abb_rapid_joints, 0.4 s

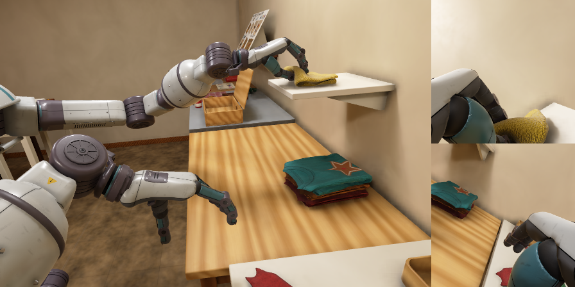R joints 107 58 -69 131 35 -78 72, 723 -173 137, 31 5 -95, 95 -1 31, 119, tips 21 -14 152, 30 130 153, 6 131 154. L joints 109 32 -50 83 12 -49 49, 1073 188 367, 78 -1 -63, -63 1 -78, 7, tips 19 -40 154, 28 -68 154, 6 -68 154. Torso joints 288. Base. Camera 753 -588 493, 5 92 -40, 99 -9 -7
T_ROB_R: MoveAbsJ [106.8,58.5,-68.9,131.1,34.6,-78.3,72.2], vmax, fine, tool0;
T_ROB_R: g_MoveTo 119.0;
T_ROB_R: Set_thumb [21.0,-14.0,151.7];
T_ROB_R: Set_index [30.4,130.2,153.3];
T_ROB_R: Set_middle [5.5,130.6,154.1];
T_ROB_L: MoveAbsJ [109.3,32.2,-49.6,82.7,11.7,-48.6,48.8], vmax, fine, tool0;
T_ROB_L: g_MoveTo 7.4;
T_ROB_L: Set_thumb [19.4,-40.0,153.8];
T_ROB_L: Set_index [28.4,-67.6,154.3];
T_ROB_L: Set_middle [6.1,-67.9,154.1];
Set_torso [288.2];
Set_base [0.0,0.0,0.0];

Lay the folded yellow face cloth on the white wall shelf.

T_ROB_R: Set_thumb [21.1,-14.1,151.9];
T_ROB_R: Set_index [30.3,130.1,153.3];
T_ROB_R: Set_middle [5.6,130.8,153.9];
T_ROB_L: MoveAbsJ [111.4,31.5,-50.4,79.9,16.8,-49.4,45.6], vmax, fine, tool0;
T_ROB_L: g_MoveTo 0.0;
T_ROB_L: Set_thumb [24.0,-68.1,143.2];
T_ROB_L: Set_index [28.6,-50.9,147.4];
T_ROB_L: Set_middle [6.5,-59.7,150.4];
